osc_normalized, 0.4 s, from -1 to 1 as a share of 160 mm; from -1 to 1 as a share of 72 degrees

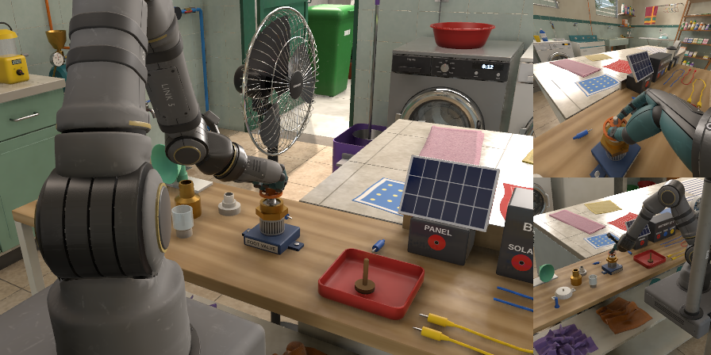R 508 94 115, 62 25 -74, 36 -93 -2, 8, tips 14 25 105, 13 54 105, 6 37 53. Base. Camera -226 -348 494, 79 48 -39, 51 -86 -2

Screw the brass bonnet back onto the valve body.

[-0.071, 0.004, 0.134, -0.009, 0.007, 0.052, 0.23, -0.004, -0.103, 0.000, 0.000, 0.105, 0.001, 0.000, -0.001, 0.033, 0.000, 0.000, 0.000]
